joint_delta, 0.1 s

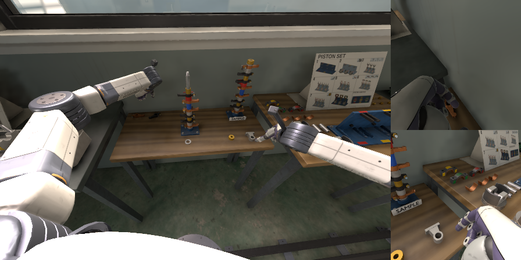R joints 75 56 -86 120 34 -74 122, 578 -200 134, 32 38 -87, 77 -64 0, 45, tips 16 5 124, 15 88 126, 6 44 74, -10 40 66, -21 39 60. L joints 86 43 -90 68 42 -85 133, 731 432 167, 49 3 -87, 7 -100 1, 21, tips 15 -22 124, 15 -72 125, 6 -43 74, -10 -41 66, -22 -39 60. Torso joints 585. Base. Head 12 46. Camera 128 20 578, 68 15 -72, 21 -98 0

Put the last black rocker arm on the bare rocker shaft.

R499501500497501503498501t500500500i500501500m500500500r500500500l500500500 L500498500498499500501500t500501500i500500500m500500500r500500499l500500500 B493520477 E500500
